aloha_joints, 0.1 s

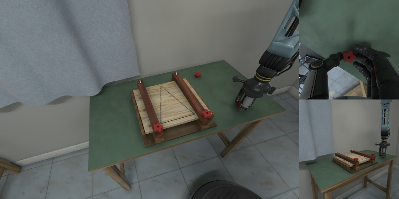R joints 14 40 -28 129 52 23 -14, 449 -304 810, 0 0 -100, 33 -94 0, 35, tips 0 -28 176, 30 23 177, 0 30 178, -30 24 177. Torso joints 504. Base. Camera 330 337 1385, 58 -34 -74, -56 -83 -5
[0.243, 0.699, -0.486, 2.244, 0.899, 0.395, -0.251, 0.23, 0.000, -0.028, 0.176, 0.030, 0.023, 0.177, 0.000, 0.030, 0.178, -0.030, 0.024, 0.177, 0.504, 0.000, 0.000, 0.000]

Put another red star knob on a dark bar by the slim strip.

[0.137, 0.674, -0.561, 2.212, 0.827, 0.469, -0.180, 0.13, 0.000, -0.026, 0.175, 0.030, 0.024, 0.177, 0.000, 0.023, 0.177, -0.030, 0.025, 0.177, 0.505, 0.000, 0.000, 0.000]
